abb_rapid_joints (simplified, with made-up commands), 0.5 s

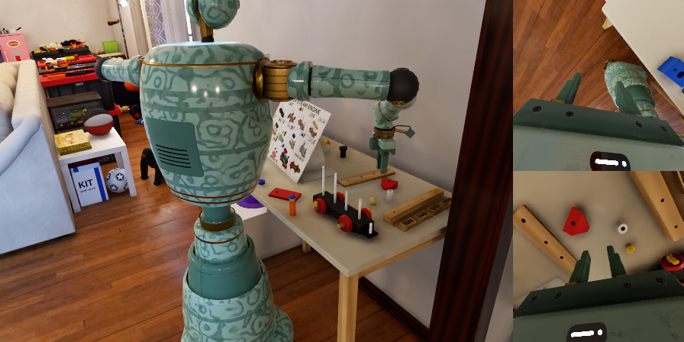R joints 90 75 -115 100 -117 71 -116, 394 -450 103, 0 0 -100, -84 -54 0, 32. L joints 80 86 -93 130 105 -92 73, 318 373 181, 0 0 -100, 1 -100 0, 62. Torso joints 376. Base. Camera -892 -757 711, 76 49 -43, 52 -85 -6
T_ROB_R: MoveAbsJ [90.4,75.1,-115.1,99.9,-117.0,71.5,-115.8], v10, fine, tool0;
T_ROB_R: g_MoveTo 31.5;
T_ROB_L: MoveAbsJ [80.4,85.9,-93.2,129.7,104.8,-91.9,73.0], v10, fine, tool0;
T_ROB_L: g_MoveTo 61.8;
Set_torso [375.5];
Set_base [0.0,0.0,0.0];

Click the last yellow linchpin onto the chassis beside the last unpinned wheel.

T_ROB_R: MoveAbsJ [83.8,74.1,-109.3,77.9,-106.0,70.1,-87.5], v300, fine, tool0;
Set_base [0.1,0.1,0.0];
